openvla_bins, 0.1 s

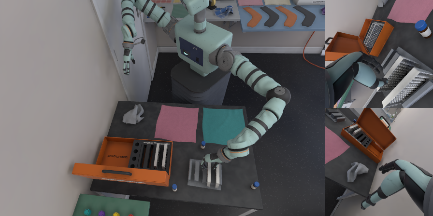R -188 -239 1108, 8 59 80, -32 78 -54, 81, tips 13 -10 103, 18 89 104, 3 90 105. L 226 281 888, 8 78 62, 98 6 -20, 21, tips 12 -22 104, 17 -56 105, 3 -56 105. Base. Camera 1010, -8 -59 -80

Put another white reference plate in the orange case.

128 128 128 128 128 128 255 128 128 128 128 128 128 128 128 128 128 129 128 128 128 128 67 128 128 128 128 128 128 128 128 128 128 128 128
